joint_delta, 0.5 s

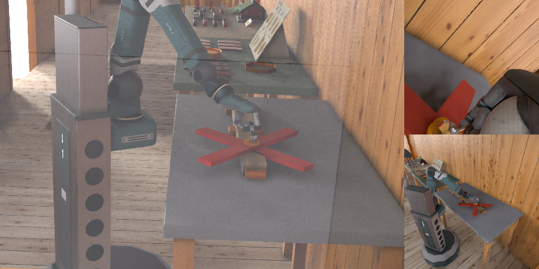R joints 68 4 132 -12 0, 265 -463 897, 12 -30 -95, 36 -88 32, 0, tips 21 44 80, 17 51 125, 6 44 74. Torso joints 471. Base. Camera -756 -1937 1509, 47 82 -32, 87 -49 5

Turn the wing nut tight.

R501504498498500500t500500501i500498500m500500500 B500500500
